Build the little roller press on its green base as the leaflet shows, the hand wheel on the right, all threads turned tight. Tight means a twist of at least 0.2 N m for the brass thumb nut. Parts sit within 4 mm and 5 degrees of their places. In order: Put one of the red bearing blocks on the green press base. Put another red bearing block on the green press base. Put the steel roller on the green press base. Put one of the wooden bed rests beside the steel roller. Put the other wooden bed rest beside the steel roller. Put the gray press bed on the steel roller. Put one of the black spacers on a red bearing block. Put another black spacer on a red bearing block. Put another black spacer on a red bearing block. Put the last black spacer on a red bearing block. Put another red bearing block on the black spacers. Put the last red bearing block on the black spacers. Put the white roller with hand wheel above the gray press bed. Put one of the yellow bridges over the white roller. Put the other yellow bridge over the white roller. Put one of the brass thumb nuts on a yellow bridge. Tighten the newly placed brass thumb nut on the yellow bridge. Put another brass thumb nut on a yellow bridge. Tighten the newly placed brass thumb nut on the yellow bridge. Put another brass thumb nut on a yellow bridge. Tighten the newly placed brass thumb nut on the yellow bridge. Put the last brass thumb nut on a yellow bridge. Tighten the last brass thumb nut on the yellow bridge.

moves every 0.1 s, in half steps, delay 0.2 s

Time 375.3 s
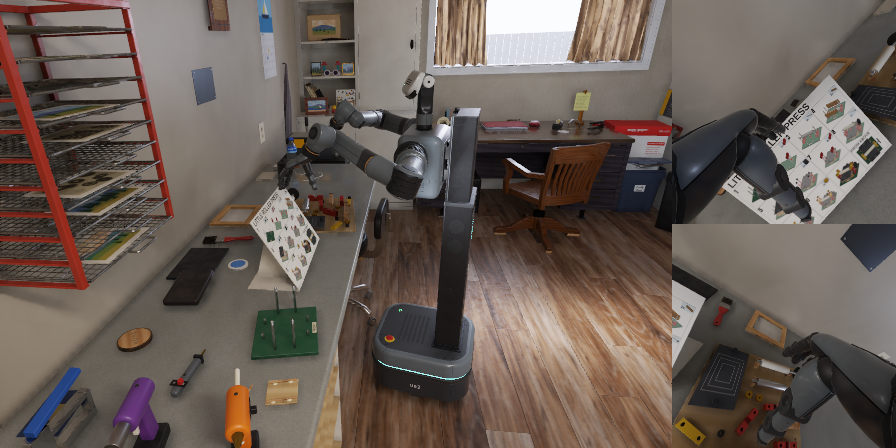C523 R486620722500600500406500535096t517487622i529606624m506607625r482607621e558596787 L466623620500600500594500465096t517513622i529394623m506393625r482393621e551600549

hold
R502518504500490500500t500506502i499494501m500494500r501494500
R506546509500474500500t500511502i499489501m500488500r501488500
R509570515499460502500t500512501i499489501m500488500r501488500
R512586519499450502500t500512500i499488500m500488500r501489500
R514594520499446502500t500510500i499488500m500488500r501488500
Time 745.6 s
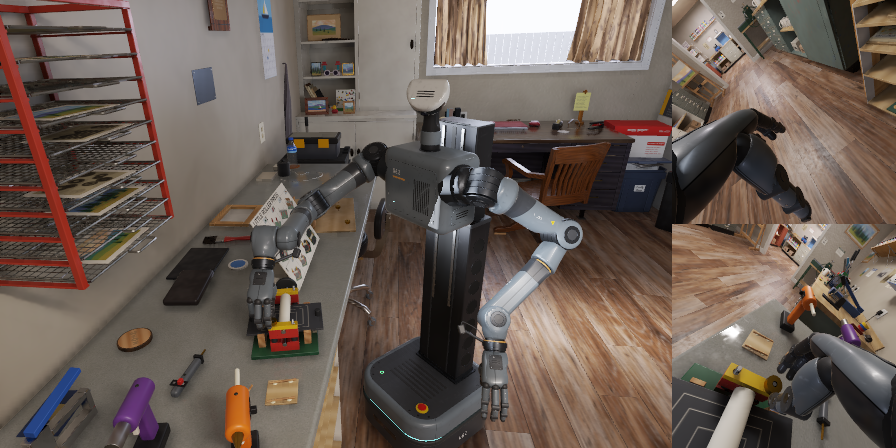C523 R452675491500600499489499401047t525507624i526571625m506571624r487540567e480636600 L600733470500600499518501598096t517513622i529394623m506393625r482393621e670642540

Rt492520500 L500500500
Rt495513499
L502500501
Rt499503500i500495500m500495500
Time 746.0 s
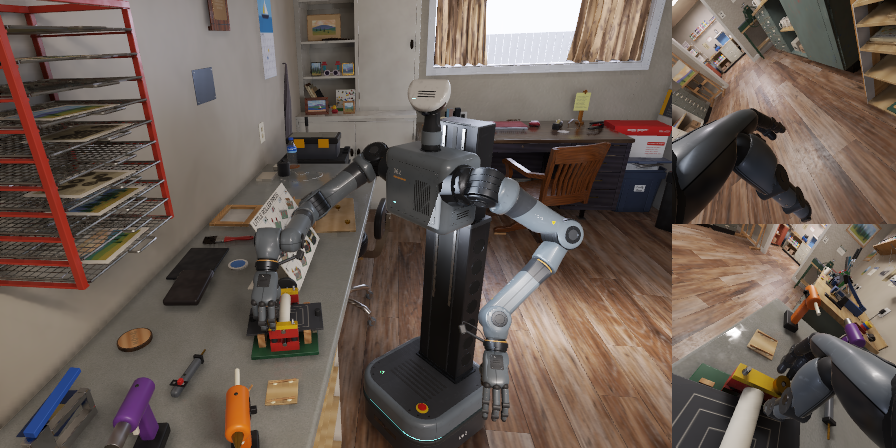C523 R452676491500600499489500401034t518520624i526571625m506571624r487540567e480636600 L601733470500600500518500598096t517513622i529394623m506393625r482393621e670642540

R500502500502502501500t500504500
R500502500502504501500t500504500i499495500m500495500
R500500500500504500500t500505500i499494500m500495500
Rt500505500m500495500
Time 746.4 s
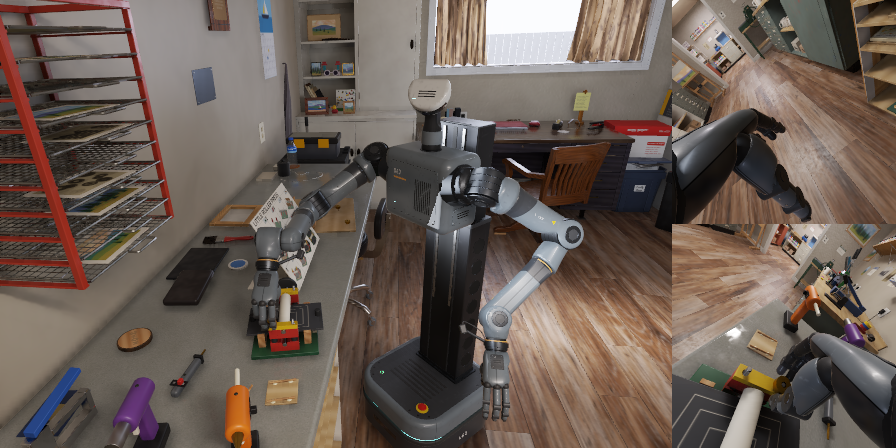C523 R453676491500600500488500401026t517524624i525567625m506566624r487540567e480636600 L601733469500600500518500598096t517513622i529394623m506393625r482393621e670642540

R500500500500502500500t500500499i499494500m500495500
Rt500506499i500497499m500498499
R502500501500502500500t502518495i499491497m500493497r500500498
R501500503500514500500t503530490i499486494m500488494r500500497
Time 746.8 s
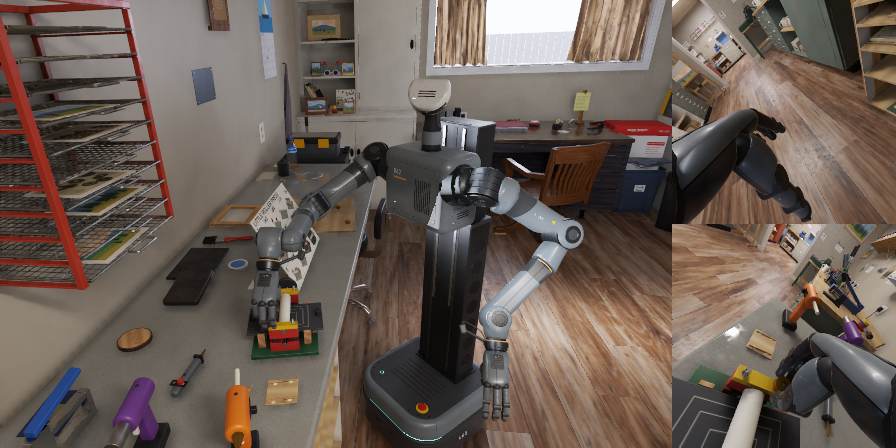C523 R453676490500600500486500401021t517525624i525563625m506563625r487540567e480636600 L601733470500600500518500598096t517513622i529394623m506393625r482393621e670642540

R500500500500534500500t504532487i499484494m500486493
R500500500500548500500t504532487i499483494m500484493r500500497
R500498500500554500500t504529489i499485495m500486494r500500497
R497498501500556500500t503525491i499487495m500486494r500500497
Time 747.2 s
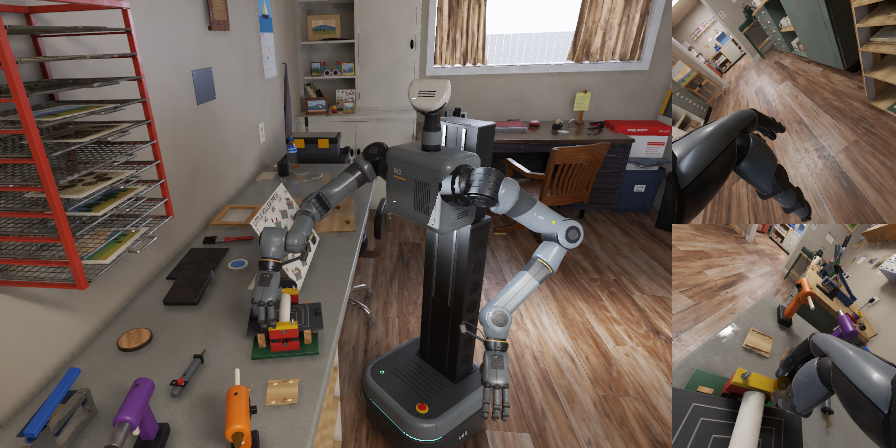C523 R453676490500600500464500407016t516530623i525560624m506563625r487540564e481639600 L601733470500600500518500598096t517513622i529394623m506393625r482393621e670642540

R497498501499556502500t504526491r500500497
R496498502499554502500t505529489i499487495m500484493r500500497
R496498502500554500500t507531488i499486495
R495498504500550500500m500482492r500501498 L497498501
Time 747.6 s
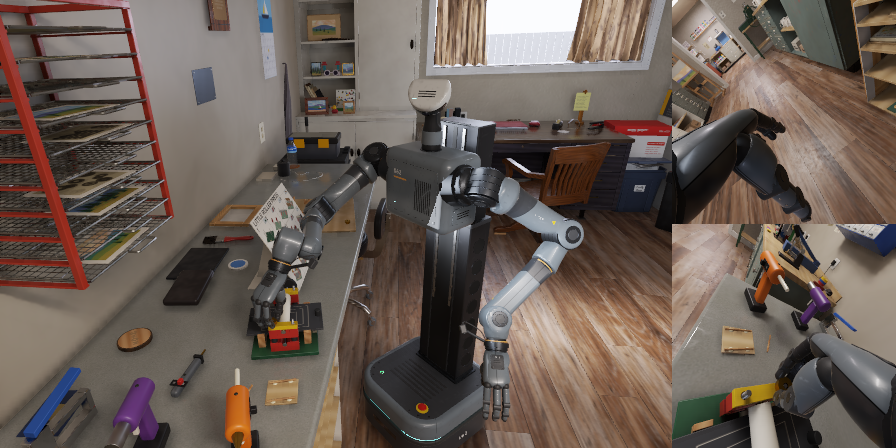C523 R453676490500600500433500426015t513529623i525559624m506564625r487540560e486642596 L601733469500600500518500598096t517513622i529394623m506393625r482393621e670642540

R495498504500540500500
R497498505500532500500
R497498505502528501500r500501499
R497498505503526499500
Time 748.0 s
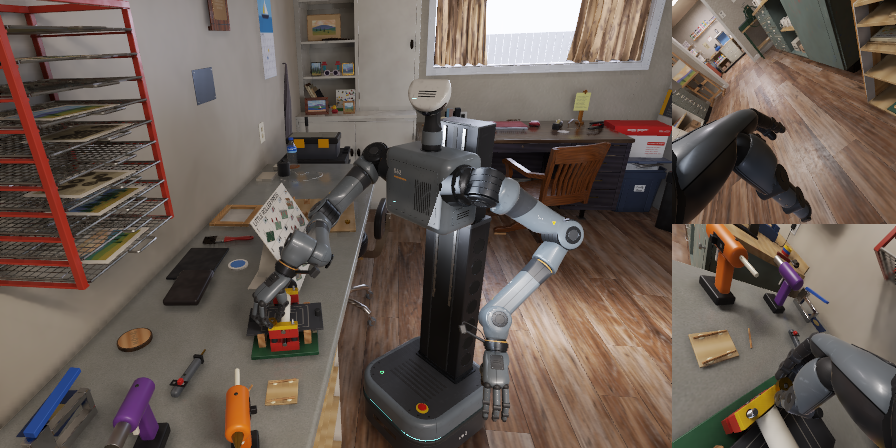C523 R453676489500600499411499454015t512530623i524558624m506565625r487541558e489642591 L601733469500600500518500598096t517513622i529394623m506393625r482393621e670642540

R497498505501526498500
R501498503500494500500
hold
hold
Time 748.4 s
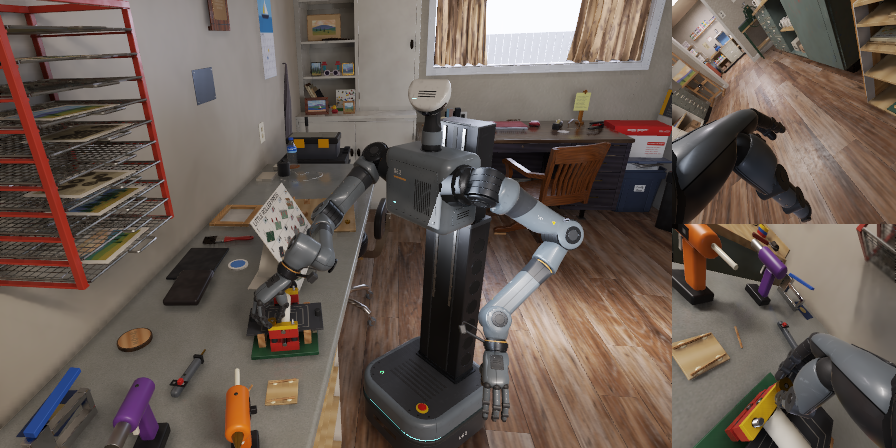C523 R453676489500600500407500462015t511529623i524557624m506565625r487542557e491642588 L600733469500600500518500598096t517513622i529394623m506393625r482393621e670642540

R500498504500500500500
R501498503
R501498503500506500500
R499498502501528498500
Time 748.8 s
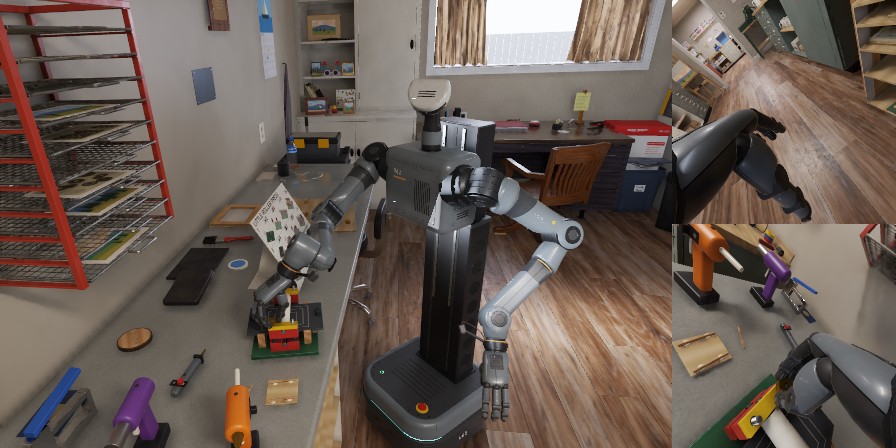C523 R453676489499600499408499460015t512530623i524558624m506565625r487542557e491642589 L600733469500600500518500598096t517513622i529394623m506393625r482393621e670642540

R499498502501548498500
R498498503500554500500 L502500501
R500498504500552500500
R500498504500538500500
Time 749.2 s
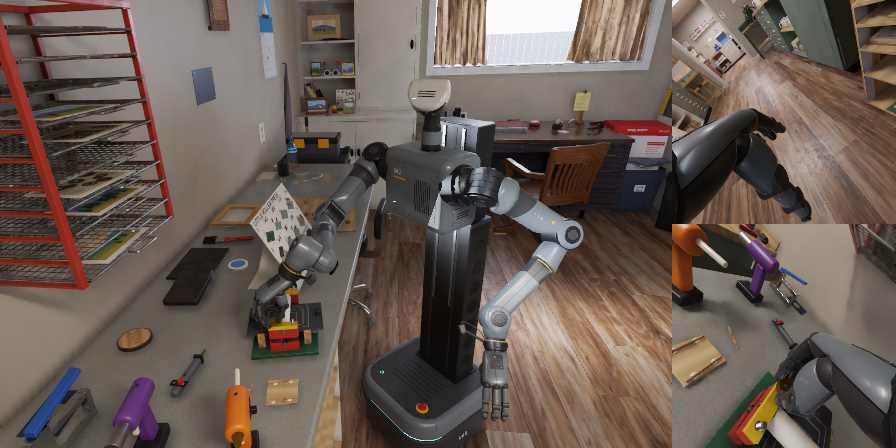C523 R453676489499600499402499483015t510530622i524556624m506566625r487542557e495640582 L600733469500600500518500598096t517513622i529394623m506393625r482393621e670642540

R500498504500526500500
R500498507501522498500t515530488i499491495m500480491r500501499e505482484 L499498502
R500498507501520498500
R500498507501520498500e505480484
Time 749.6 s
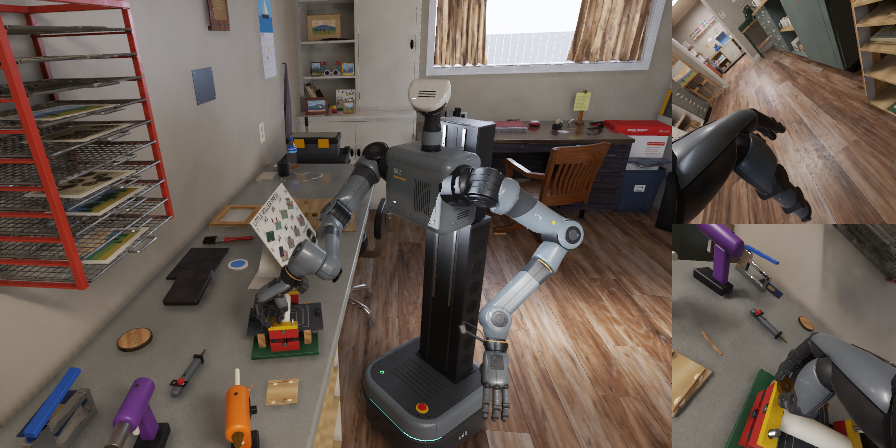C523 R453676489499600499400499508014t507530622i524555623m506566626r487542557e499636576 L601733469500600500518500598096t517513622i529394623m506393625r482393621e670642540

R500496507501520498500t506527489i499493497m500479490
R501496510501520498500e504476486
R501496510501518498500e499478490
Re499488495
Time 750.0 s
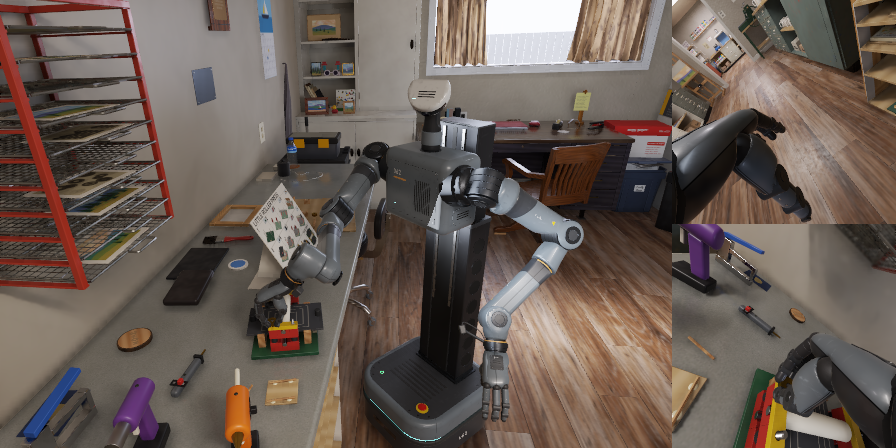C523 R452676488499600499402499522011t516533622i524554622m506567626r486543556e500631572 L600733469500600500518500598096t517513622i529394623m506393625r482393621e670642540

hold
Rt505526490i500494498m500477490
hold
R502496504500500500500
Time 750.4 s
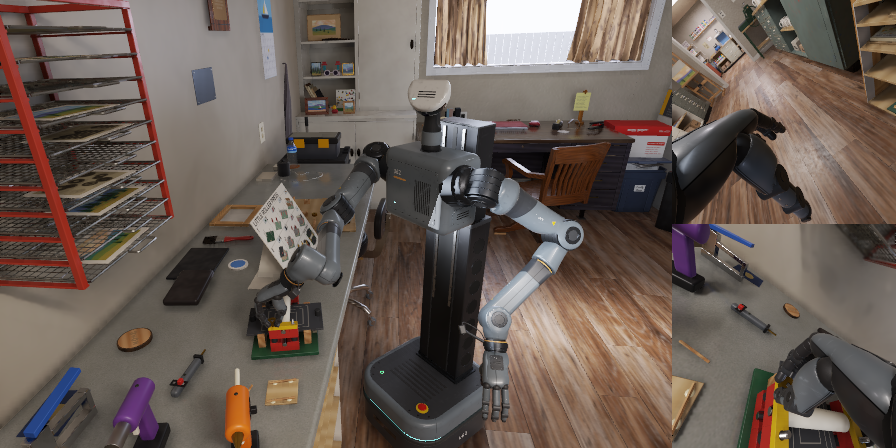C523 R452676488499600500404499527011t515533622i524553623m506567626r486543556e500630571 L600733469500600500518500598096t517513622i529394623m506393625r482393621e670642540

hold
Rt504526489i500495497m500477489
hold
R501498503500500500500
hold
Ri500497499
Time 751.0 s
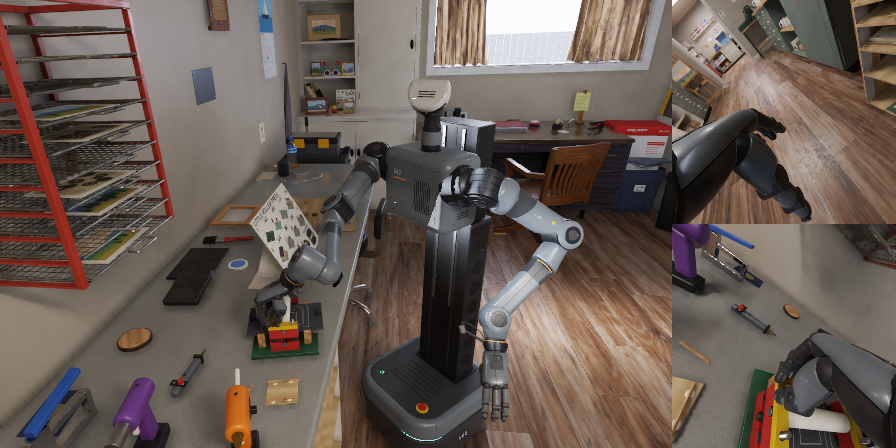C523 R452676488498600499404498527010t514533622i524553622m506567626r486543556e501629571 L600733469500600500518500598096t517513622i529394623m506393625r482393621e670642540

hold
R501498503500500500500
hold
hold
hold
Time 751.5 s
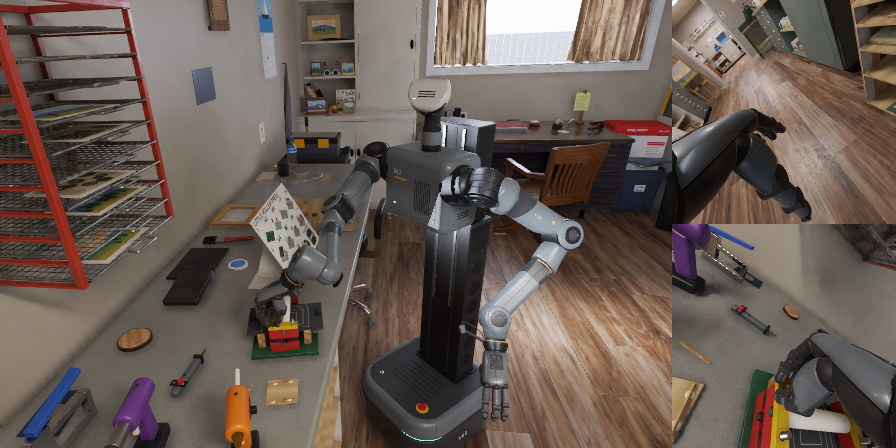C523 R452676488497600499404497526010t513533622i524553622m506567626r486543556e501630571 L600733469500600500518500598096t517513622i529394623m506393625r482393621e670642540

Rt503525490m500480491
Rt502512497i500499500m500489496
Rt501500500i500501500m500499500
Rt500499500m500501500
Rt500499500i500502500m500501500
R502500501t500499499i500503500m500502499
Rt500497499i500504500m500503499
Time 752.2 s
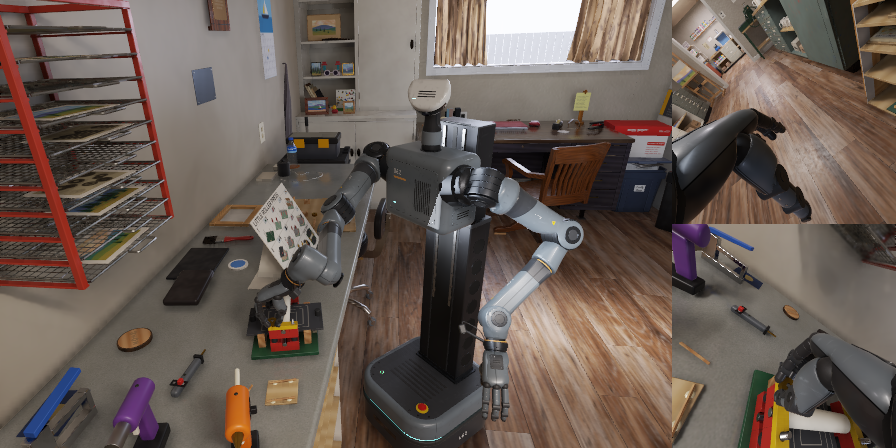C523 R452676488497600499404498527015t513530623i524554622m506569626r486543556e501629571 L600733469500600500518500598096t517513622i529394623m506393625r482393621e670642540

Rt502493500i501514502m500506499r500498504
Rt503493501i502517502m500504499r500499505
Ri502517502m500500499r500499505
Ri501506501m500497500r500499506
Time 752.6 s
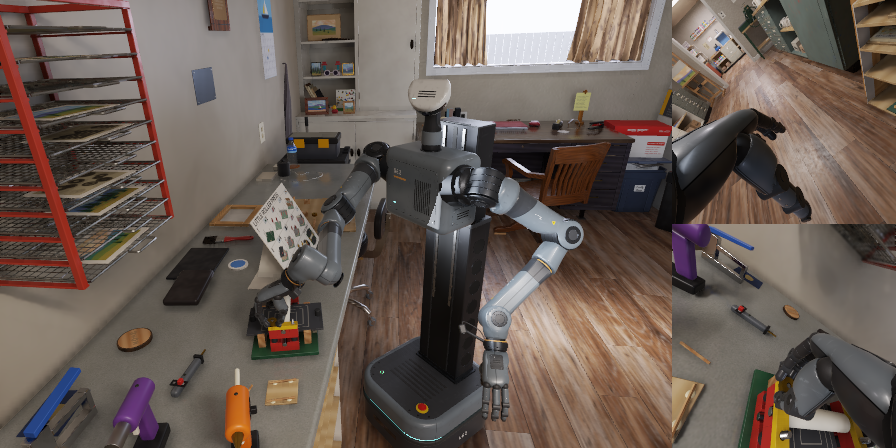C523 R452676488497600499404498527029t515525622i525566624m506574625r487541559e501629571 L600733470500600500518500598096t517513622i529394623m506393625r482393621e670642540

R498498503499500497500t501500501i500500501m500497500r500499505
R496494510501502494500i500497500m500498500r500499504
R496494510501480494500e462506531
R500498504501444498500r500500501e436522562
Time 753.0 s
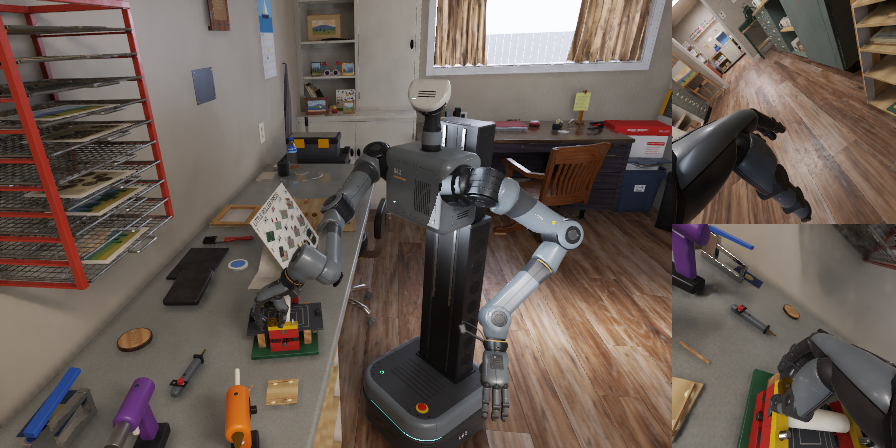C523 R452676489499600499404499527032t516523623i526572625m506572625r487541565e500629571 L600733469500600500518500598096t517513622i529394623m506393625r482393621e670642540

R500502504500420500500
R503502502501406498500
R503502502501398498500
R502500501498394499500
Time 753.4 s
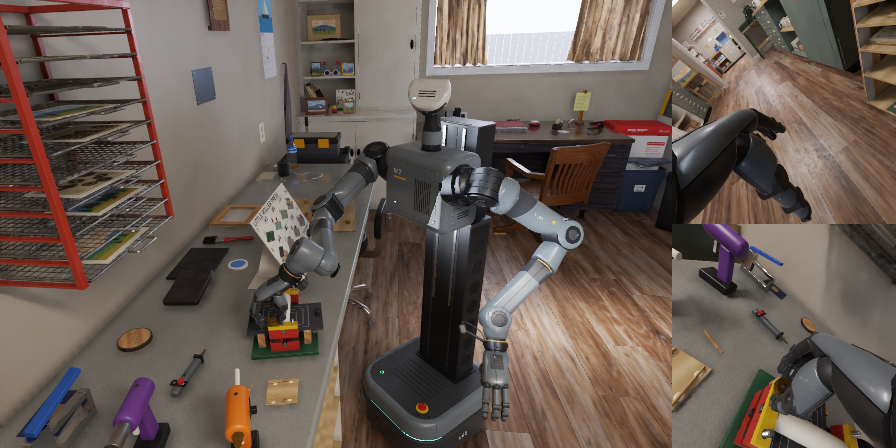C523 R452675490500600500402500483031t517523624i526571624m506571625r487540566e487635587 L600733470500600500518500598096t517513622i529394623m506393625r482393621e670642540

R501500503497404501500
R499498502497442501500
R500498500
hold
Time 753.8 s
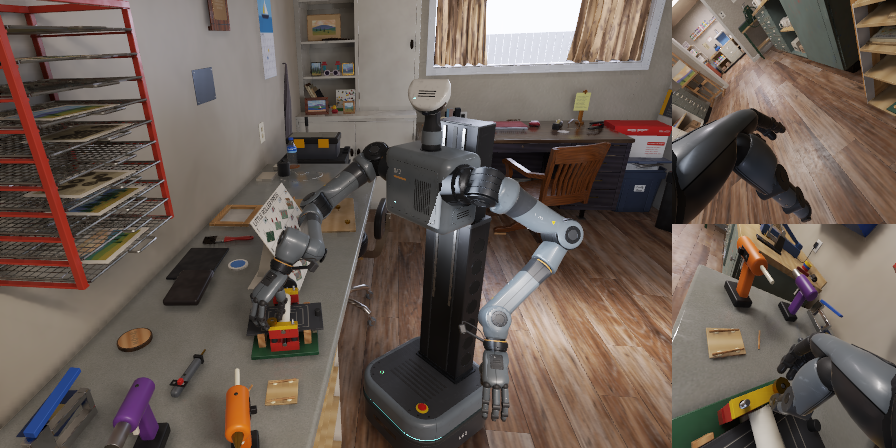C523 R452675490500600500437500422031t517523624i526571624m506571625r487540566e480635599 L600733470500600500518500598096t517513622i529394623m506393625r482393621e670642540

hold
Rt500504500i500497500m500497500
R498502503500502500500t500505500i500496500m500495500
R500502504502504501500t500505500i500496500m500495500
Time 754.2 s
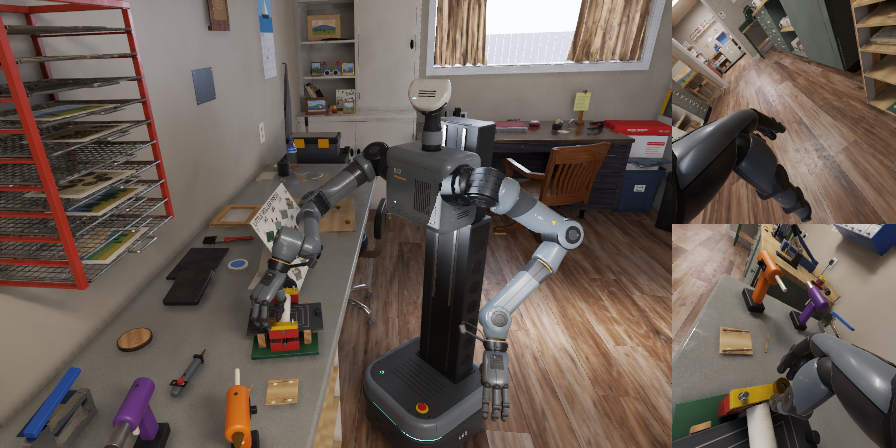C523 R452675490500600500440500420031t517523624i526571624m506571625r487540566e480635599 L600733469500600500518500598096t517513622i529394623m506393625r482393621e670642540

Rt500500499i500496500m500495500
R500500500500502500500t500499500i500496500m500495500
Ri500496500m500495500
R500500500501504498500i500495500m500501500
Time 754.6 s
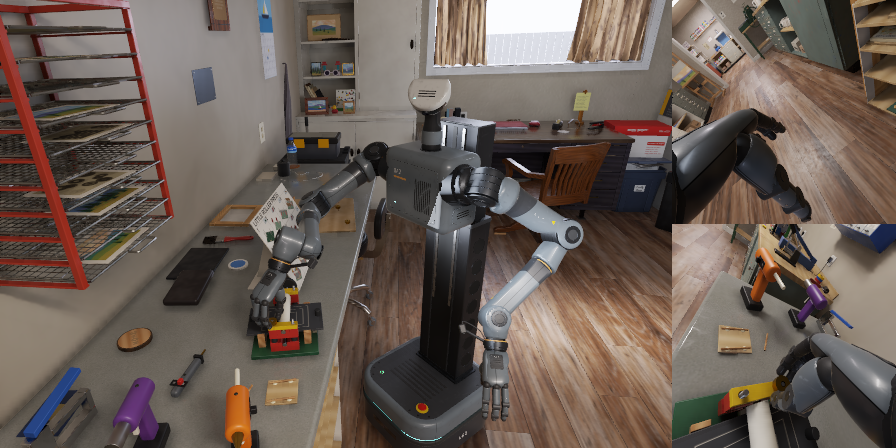C523 R452675491500600500438500421022t517526624i525566625m506565625r487540566e480636599 L600733470500600500518500598096t517513622i529394623m506393625r482393621e670642540

Rt501507498i500498499m500497498
R502500501500508500500t502518495i499493497m500492496r500500498
R502500501500526500500t503527491i499488496m500487495r500500497
R500498500500544500500t502522493i499490497m500489496
